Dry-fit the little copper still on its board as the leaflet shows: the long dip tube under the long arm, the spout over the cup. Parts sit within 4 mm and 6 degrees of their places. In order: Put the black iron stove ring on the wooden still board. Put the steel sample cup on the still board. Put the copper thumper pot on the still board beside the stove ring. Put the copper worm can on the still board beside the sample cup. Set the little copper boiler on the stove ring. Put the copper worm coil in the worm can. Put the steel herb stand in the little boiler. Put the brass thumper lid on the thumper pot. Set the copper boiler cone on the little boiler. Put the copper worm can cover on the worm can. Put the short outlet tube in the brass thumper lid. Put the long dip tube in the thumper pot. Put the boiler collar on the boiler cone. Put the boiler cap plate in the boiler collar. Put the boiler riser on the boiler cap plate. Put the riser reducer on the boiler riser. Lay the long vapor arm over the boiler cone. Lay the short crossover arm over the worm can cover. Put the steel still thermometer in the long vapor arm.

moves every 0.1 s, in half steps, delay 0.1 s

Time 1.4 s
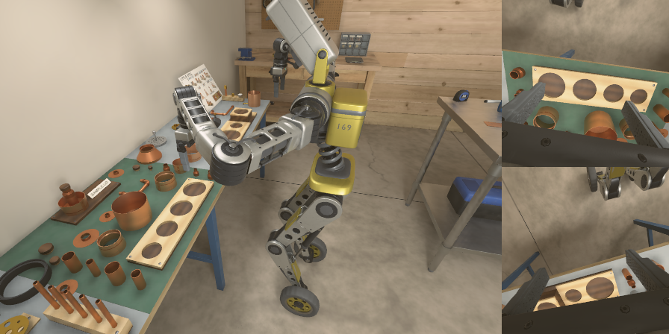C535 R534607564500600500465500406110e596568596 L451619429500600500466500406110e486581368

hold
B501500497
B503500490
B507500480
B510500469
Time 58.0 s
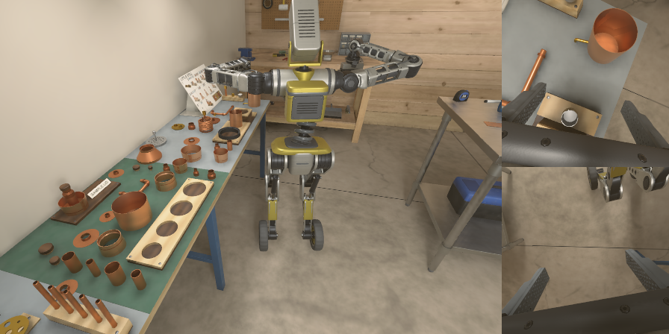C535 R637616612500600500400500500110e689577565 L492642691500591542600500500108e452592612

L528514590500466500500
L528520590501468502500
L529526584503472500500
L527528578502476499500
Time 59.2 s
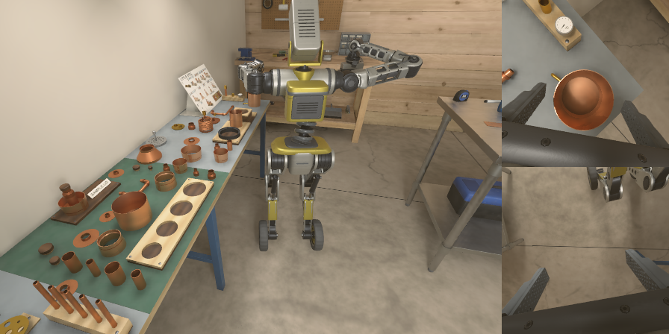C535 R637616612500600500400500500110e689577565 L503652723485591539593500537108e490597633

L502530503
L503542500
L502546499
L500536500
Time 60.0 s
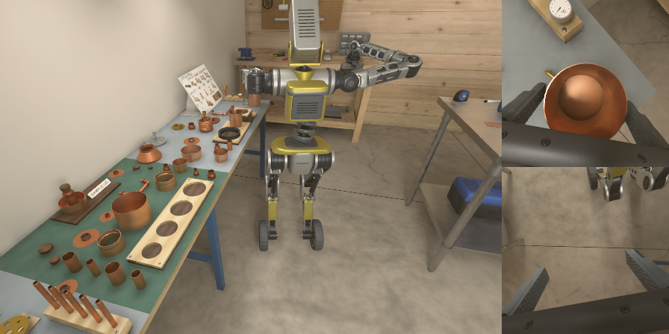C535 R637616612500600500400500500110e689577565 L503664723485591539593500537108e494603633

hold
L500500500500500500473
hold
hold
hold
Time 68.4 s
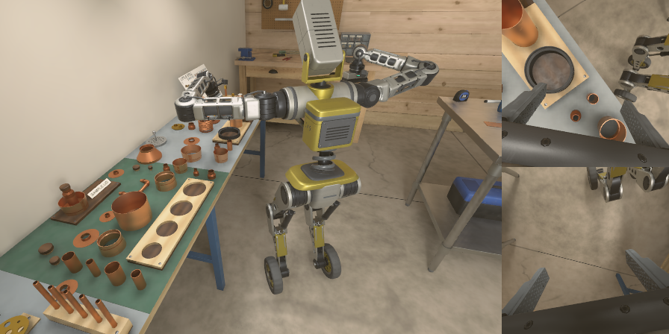C535 R627616567500600500403500475110e688577533 L464634561537591519546500411106e437593479

L448510416497486505500
L446512410497484505500
L446510410497482505497
L444510411495482507500
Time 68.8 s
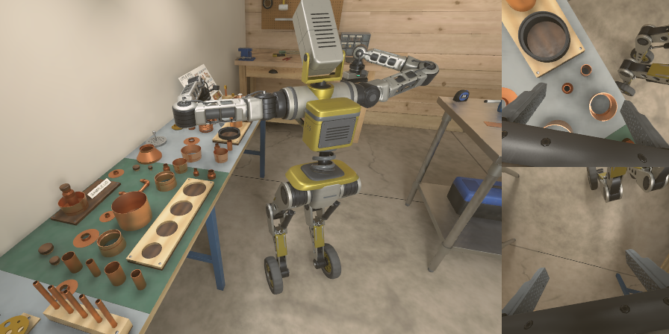C535 R627616567500600500403500475110e688577533 L452636541531593521556500417105e442589455

L444510411494480505500
L443510410494478505500e541492426
L443508410493478508495e541496436
L443508410493478508500
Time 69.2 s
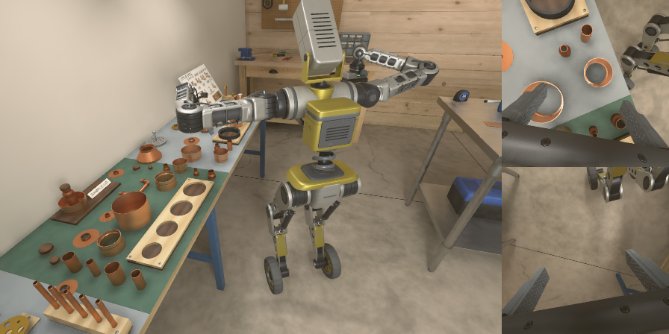C535 R627616567500600500403500475110e688577533 L441638523525594522567500426103e449587442

L443508410492476506497
L443508410491476507500
L444508411491476507497
L443508410491476505500e533494468
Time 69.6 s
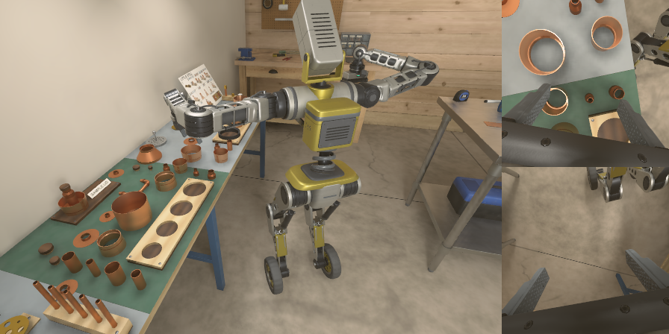C535 R627616567500600500403500475110e688577533 L429640503516597520579500439095e458585431

L443508410491476505497e527498476
L445508408491476505500e523494481
L446510407489476506500e520494484
L446510407489476506500
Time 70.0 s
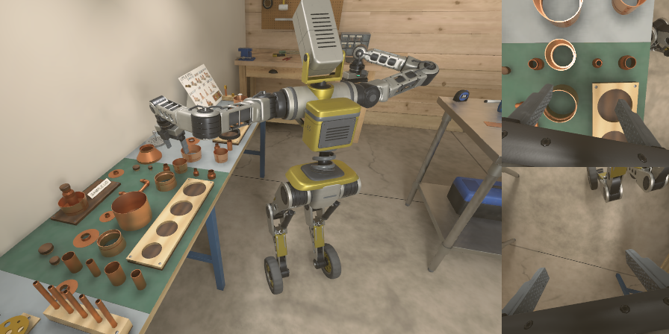C535 R627616567500600500403500475110e688577533 L415642480508598516590500456089e466583424

L448512409491476505497
L448514409491476502500
L449516407491478502500
L449516407490480503500
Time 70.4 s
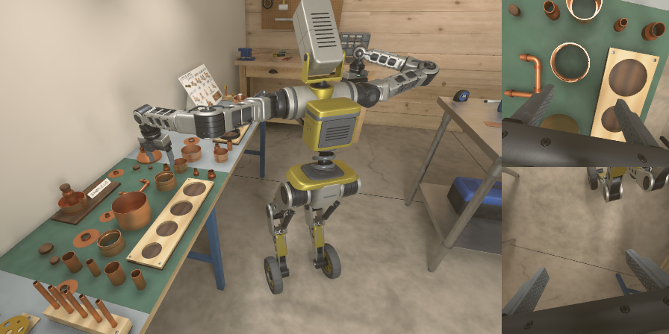C535 R627616567500600500403500475110e688577533 L404645460503599510596499474086e466582424

L449518407490480503500e491512507
L452520408493482503500
L453524409494484502500
L456526412493486501500
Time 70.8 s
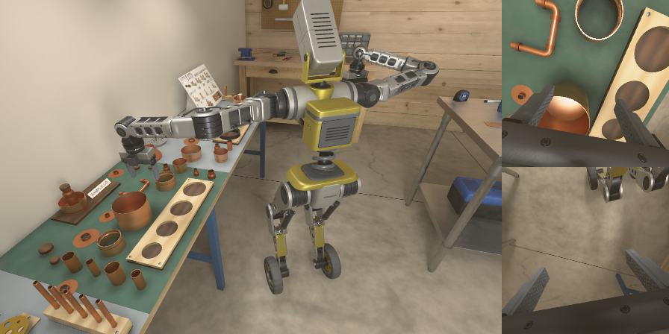C535 R627616567500600500403500475110e688577533 L394648442501600505599500486086e464584425

L458528421493488501500
L468528441496490501500
L480526462497494502500
L489516483
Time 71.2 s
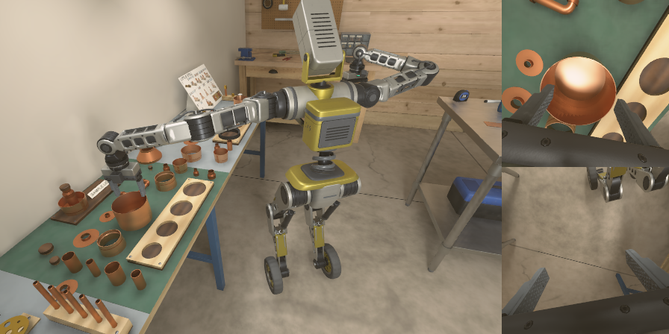C535 R627616567500600500403500475110e688577533 L386655423501600501600499497086e456590433

hold
hold
hold
hold
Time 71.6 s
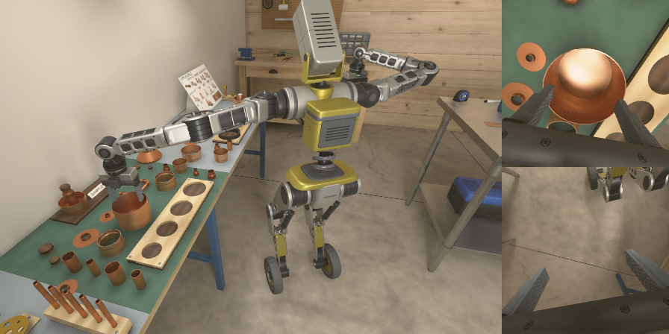C535 R627616567500600500403500475110e688577533 L385656422500600500600500497086e455591433

hold
L498500501
L500500503
hold
L500500500
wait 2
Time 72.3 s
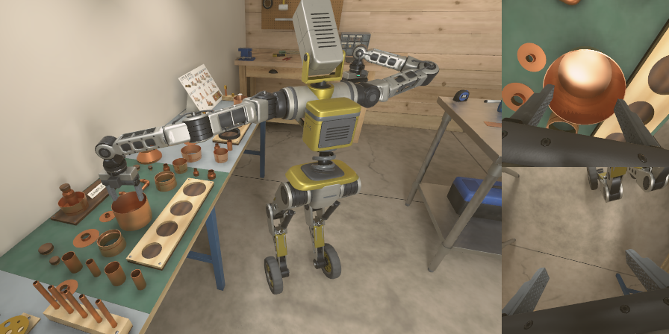C535 R627616567500600500403500475110e688577533 L385656423500600500600500497086e455591433

L498522501
L497542502
L497544502
L498532501
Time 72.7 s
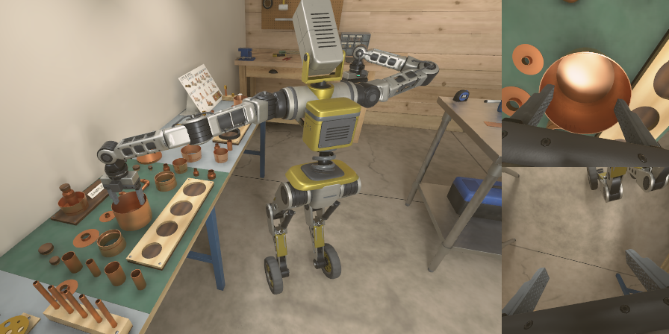C535 R627616567500600500403500475110e688577533 L384663423500600500600500497086e454594435

L500516500
L500506500502500499517
hold
hold
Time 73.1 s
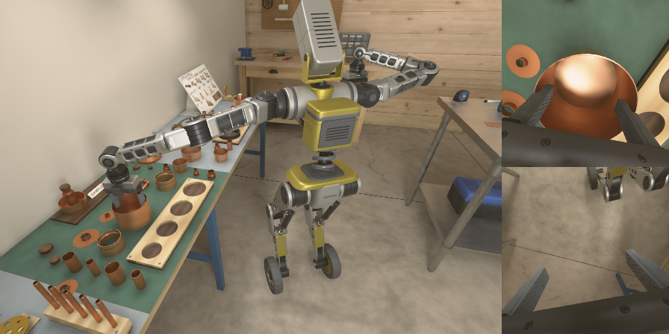C535 R627616567500600500403500475110e688577533 L384665423500600501600500497100e453596436

hold
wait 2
L502474506
L507450518
L519438543e526458469
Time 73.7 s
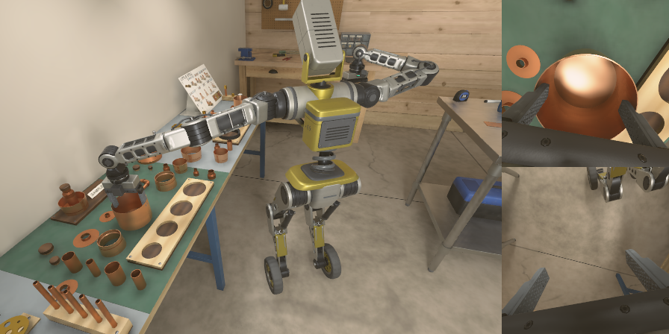C535 R626615567500600500403500475110e688577533 L384664423500600501600500497100e454594435

L532440572e538460462
L537448588
L539458594
L543466599
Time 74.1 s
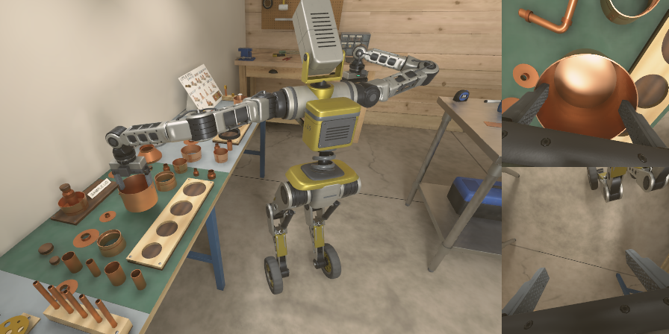C535 R626615567500600500403500475110e688577533 L391651440500600500600500497100e462584427

L544470600
L543474602e501488502
L543478602e495492507
L545480602e489494512
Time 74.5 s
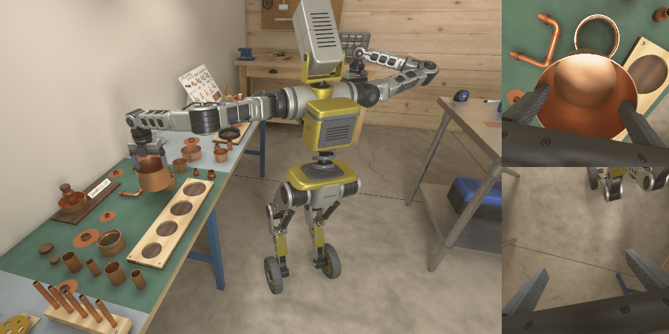C535 R626616567500600500403500475110e688577533 L400646462500600500600500497100e463580427

L547482601500500500500e482498517
L545484602
L545486602
L547490601
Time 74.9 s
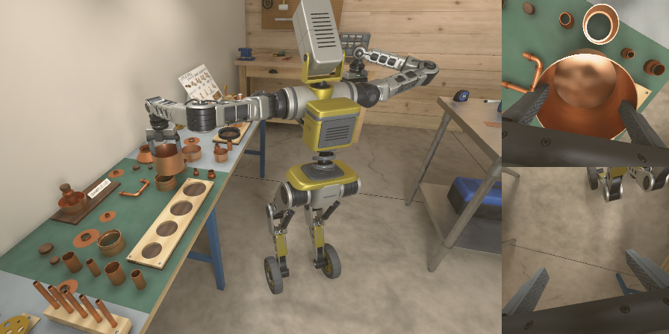C535 R626615567500600500403500475110e688577533 L409643481500600500600500497100e459580431

L549492599
L549494599
L549496599
L551498600e459526558
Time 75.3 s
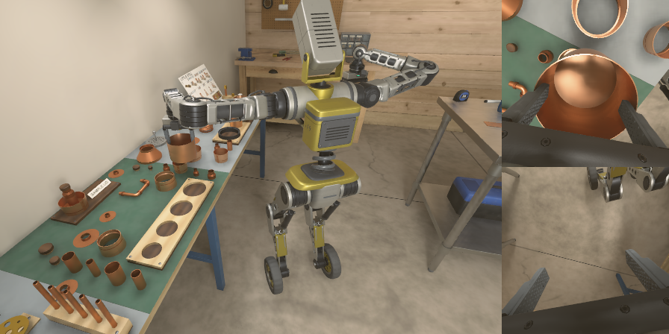C535 R626616567500600500403500475110e688577533 L419642503500600500600500497100e452580439

L551498600
L549498599
L550502598
L552504597
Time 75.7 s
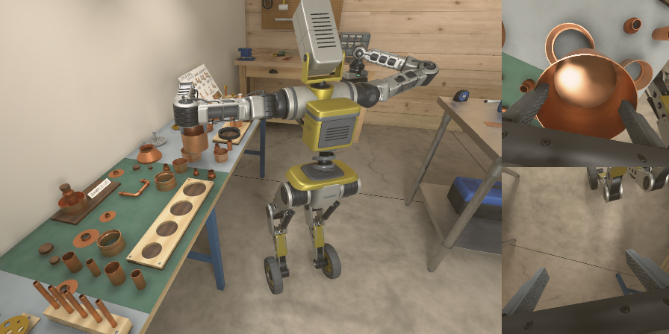C535 R626616567500600500403500475110e688577533 L430643526500600500600500497100e443586455

L552504597
L550506598
L551506600
L552506597
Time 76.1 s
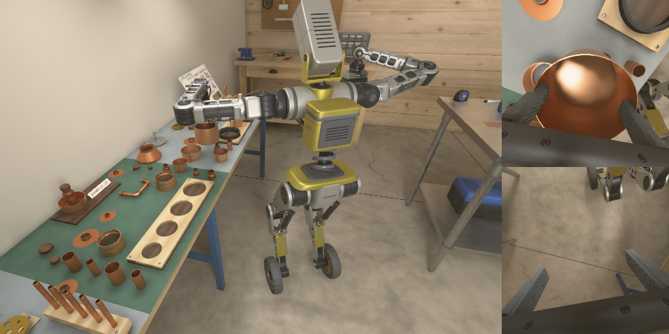C535 R626616567500600500403500475110e688577533 L443645550500600499600500497100e437597481

L552506597e509522598
L552510597
L552512597
L551516593
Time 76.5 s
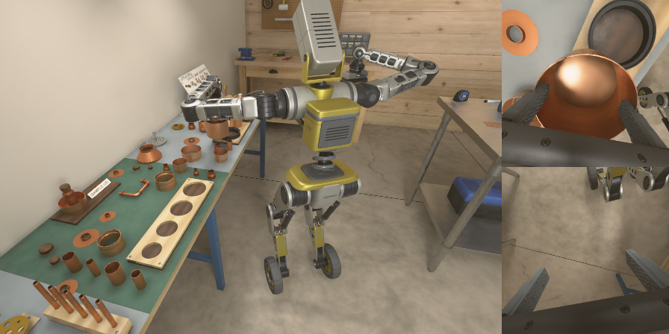C535 R626616567500600500403500475110e688577533 L452648569500600500600500497100e439601499

L547518585
L536520564
L522520541
L509510518
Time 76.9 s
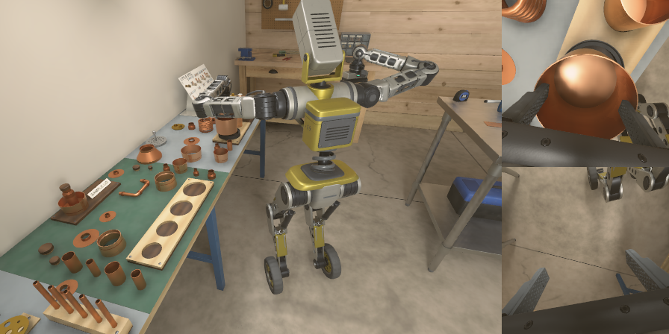C535 R627616567500600500403500475110e688577533 L463653588500600500600500497100e448605519

hold
L499496498
hold
L502494499
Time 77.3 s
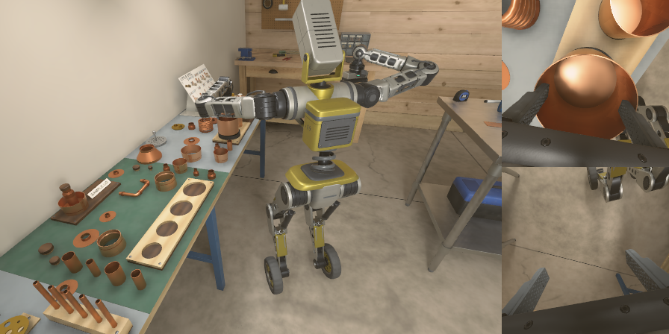C535 R626616567500600500403500475110e688577533 L463655590500600500600500497100e448606519

L505490496
L506486495
L505488496
hold
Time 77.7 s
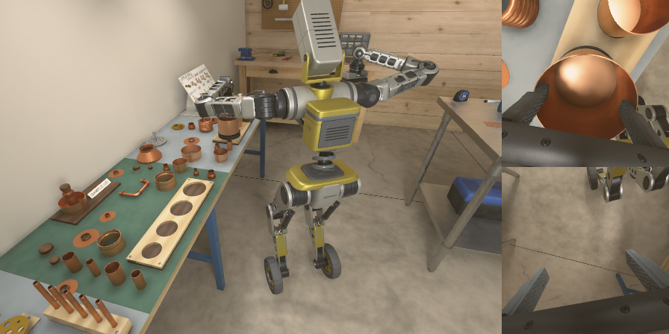C535 R626616567500600500403500475110e688577533 L464654589500600500600500497100e448605519

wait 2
L502498499
L502500499
L502502499
L500502500
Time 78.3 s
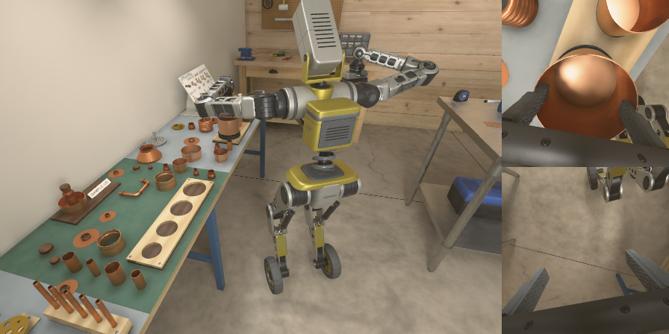C535 R626616567500600500403500475110e688577533 L465654589500600500600500497100e448605519

L500504500
L502504499
L502502499
L500500500
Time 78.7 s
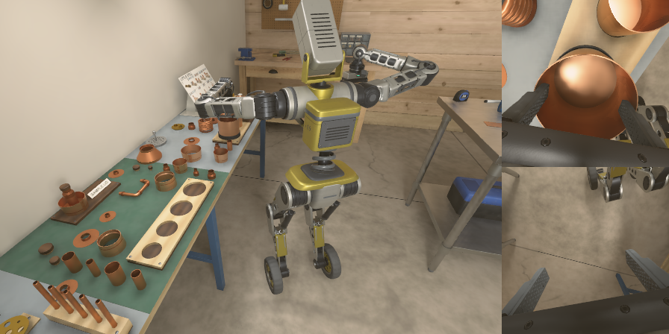C535 R626616567500600500403500475110e688577533 L465656589500600500600500497100e448606519

L500500500
hold
hold
L502496499500500500490
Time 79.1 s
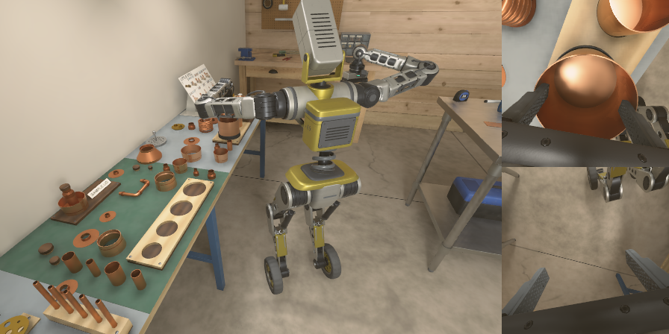C535 R627616567500600500403500475110e688577533 L465656589500600500600500497100e448606519

hold
hold
L500502500
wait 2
L500480500
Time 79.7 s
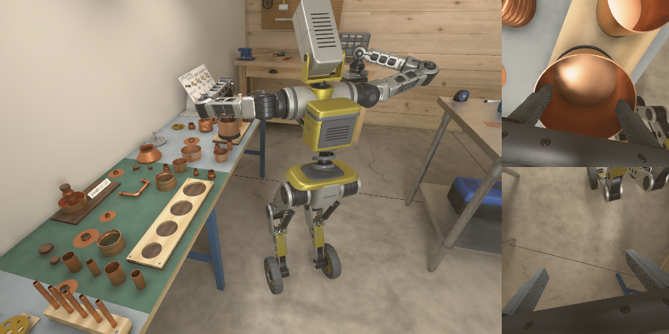C535 R627616567500600500403500475110e688577533 L465656589500600500600500497090e448606519

L497458500
L493452498500498500500
L486458496
L481464492500498500500
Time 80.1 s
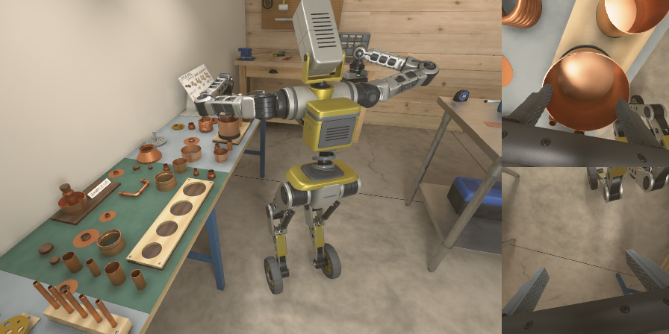C535 R627616567500600500403500475110e688577533 L464649589500600500600500498090e448604519

L481470489500496500500
L487482493
hold
hold
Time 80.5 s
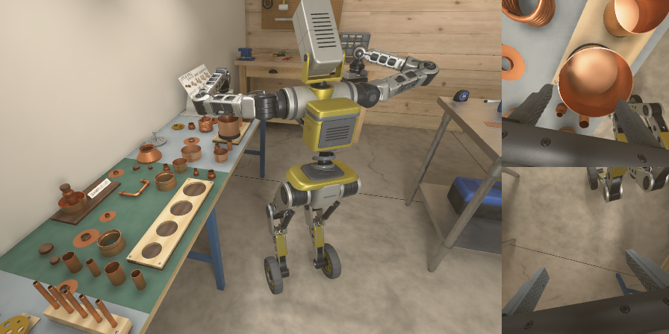C535 R627616567500600500403500475110e688577533 L460643587500600500600500500090e446601517

hold
B504500500
B515500501
B529500503
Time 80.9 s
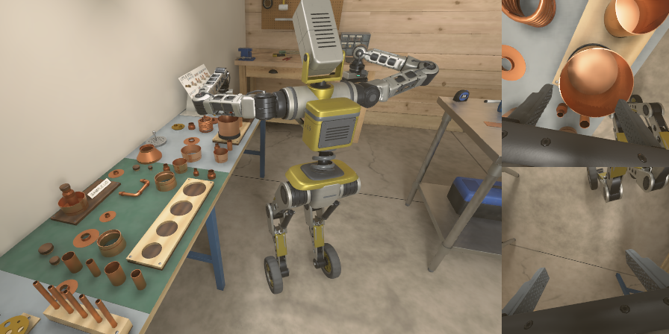C535 R626615567500600500403500475110e688577534 L460642588500600501600500500090e446601518

B543500504
B552500504
B557500505
B556500505
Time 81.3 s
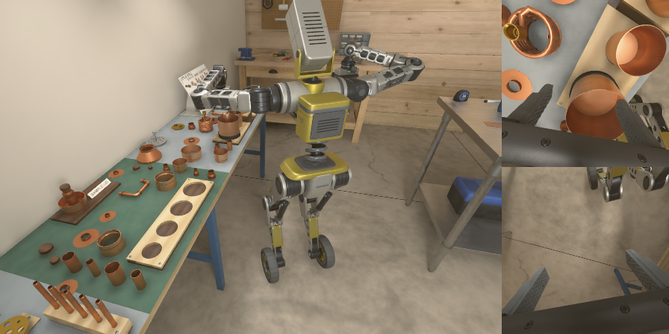C535 R620616587500600500403500474110e683577552 L454643606500600500600500501090e441601533

B551501505
B541501504
B529500502
B514500501
